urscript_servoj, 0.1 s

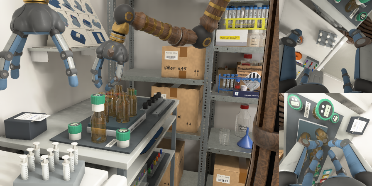R joints 31 27 -87 107 17 -93 78, 557 79 204, 27 12 -95, 93 -29 23, 33, tips 0 -27 179, 26 0 179, 0 25 178, -25 0 178. L joints 94 58 -102 122 57 -97 118, 476 452 291, 0 0 -100, -1 -100 0, 195, tips 0 110 179, 110 0 179, 0 -110 179, -110 0 179. Torso joints 673. Base. Camera -71 910 398, 48 -85 -22, -87 -49 1
servoj([0.5437, 0.4790, -1.5141, 1.8617, 0.3042, -1.6174, 1.3661]) # right
rq_move(212) # right
set_thumb([0.000, -0.027, 0.179]) # right
set_index([0.026, 0.000, 0.179]) # right
set_middle([0.000, 0.025, 0.178]) # right
set_ring([-0.025, 0.000, 0.178]) # right
servoj([1.6412, 1.0088, -1.7780, 2.1215, 0.9870, -1.7011, 2.0621]) # left
rq_move(0) # left
set_thumb([0.000, 0.110, 0.179]) # left
set_index([0.110, 0.000, 0.179]) # left
set_middle([0.000, -0.110, 0.179]) # left
set_ring([-0.110, 0.000, 0.179]) # left
set_torso([0.673])
set_base([0.000, 0.000, 0.0000])

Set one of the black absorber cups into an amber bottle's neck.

servoj([0.6405, 0.4881, -1.5425, 1.9040, 0.3613, -1.6704, 1.3205]) # right
rq_move(203) # right
set_thumb([0.000, -0.030, 0.179]) # right
set_index([0.030, 0.000, 0.179]) # right
set_middle([0.000, 0.030, 0.179]) # right
set_ring([-0.030, 0.000, 0.179]) # right
servoj([1.6408, 1.0084, -1.7787, 2.1221, 0.9858, -1.7012, 2.0631]) # left
set_base([0.000, 0.000, -0.0002])
